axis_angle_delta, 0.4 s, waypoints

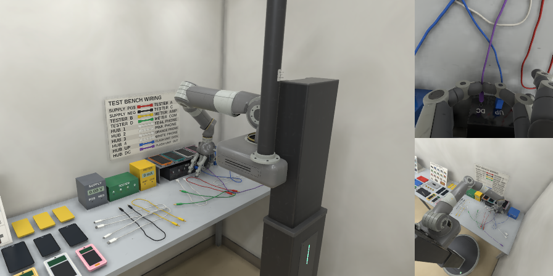R 634 -228 32, 5 0 -100, -7 100 0, 0, tips 0 -15 158, 30 106 170, 0 5 161, -30 105 171. Base. Camera -559 854 721, 71 -64 -30, -67 -74 1

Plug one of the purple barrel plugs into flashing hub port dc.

position: 0.7 0.0 -0.4; thumb: 0.0 0.3 -0.2; index: 0.0 0.0 0.0; middle: 0.0 -0.6 -0.3; ring: 0.0 0.1 0.0
base: 0.0 0.0 0.0
